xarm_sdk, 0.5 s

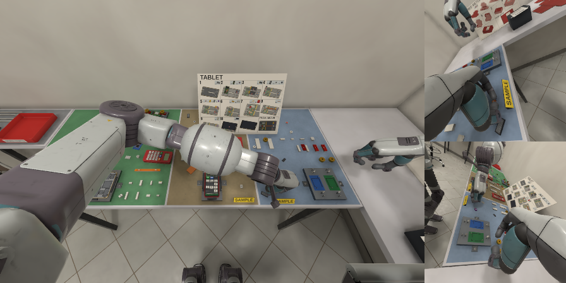R 414 -578 136, 1 0 -100, 43 90 0, 12, tips 24 35 133, 26 80 135, 9 54 93. L 360 -271 9, 0 0 -100, -27 96 0, 0, tips 24 -41 134, 27 -69 136, 9 -54 85. Base. Head 0 53. Camera 122 0 666, 60 0 -80, 0 -100 0
right.set_servo_cartesian([414.2, -578.2, 135.6, 179.7, 0.2, 154.8])
right.set_gripper_position(82)
right.move_thumb(23.9, 35.5, 133.3)
right.move_index(26.2, 80.4, 135.5)
right.move_middle(8.9, 54.4, 93.0)
left.set_servo_cartesian([360.1, -271.1, 9.5, -179.9, -0.1, -164.5])
left.set_gripper_position(2)
left.move_thumb(24.0, -40.7, 133.6)
left.move_index(27.3, -69.0, 136.4)
left.move_middle(9.0, -53.6, 85.5)
base.move(0.0, 0.0, 0.0)
head.move(0.0, 52.8)

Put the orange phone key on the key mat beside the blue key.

right.set_servo_cartesian([414.2, -578.2, 135.7, 179.7, 0.2, 154.8])
right.move_thumb(23.9, 36.0, 133.3)
right.move_index(26.4, 79.7, 135.4)
right.move_middle(8.9, 54.4, 93.1)
left.set_servo_cartesian([376.7, -194.9, 59.0, -179.8, 0.1, -167.2])
left.set_gripper_position(0)
left.move_thumb(24.6, -45.7, 131.6)
left.move_index(28.1, -64.2, 134.1)
left.move_middle(9.0, -54.9, 81.2)
